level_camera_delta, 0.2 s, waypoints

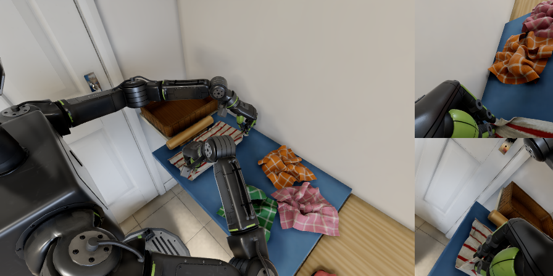R -75 584 424, -4 100 6, -67 -7 74, 0, tips 14 40 125, 22 52 126, 4 51 126, -13 47 121, -28 48 109. L 133 588 608, 5 100 4, -99 4 11, 0, tips 17 -38 125, 24 -50 125, 4 -46 125, -13 -47 122, -28 -49 110. Base. Camera 669, -3 72 69, 100 4 0

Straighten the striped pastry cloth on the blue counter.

R513516486497500498500t503524490i498488495m501492496r500500500l500500500 L512515487500500502501t501473489i495514494m501504498r500500500l500499500 B500500500
